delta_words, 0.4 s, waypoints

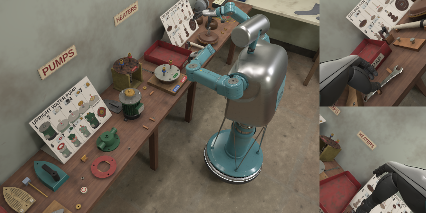R 290 1009 1706, -40 91 14, -85 -42 31, 96, tips 15 -12 123, 21 106 124, 4 106 125. L 256 1287 1598, -5 100 3, 75 5 -66, 17, tips 15 -31 124, 24 -63 126, 7 -63 126. Base. Camera 1347, 0 74 67, 100 0 0

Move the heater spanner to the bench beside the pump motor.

R right 0 L right 4 down 40 away 7 tipaway 1 ccw 1 tipright 1 open 1t500500500i500500500m500500500 B500500500
